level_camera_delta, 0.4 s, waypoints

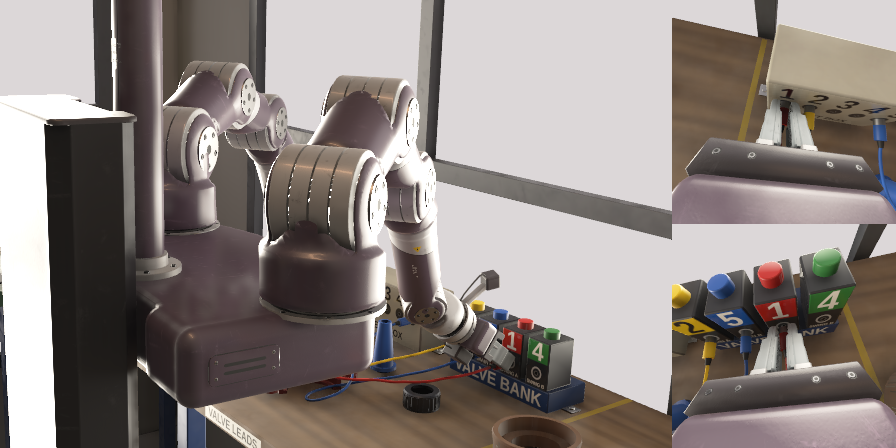R 288 560 1475, 65 59 48, 59 1 -81, 13. L 58 560 1798, 58 69 44, 60 1 -80, 13. Base. Camera 631, 1 23 97, 100 -3 0

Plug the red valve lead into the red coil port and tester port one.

R510499507500500499487 L505497504501500498487 B500500500
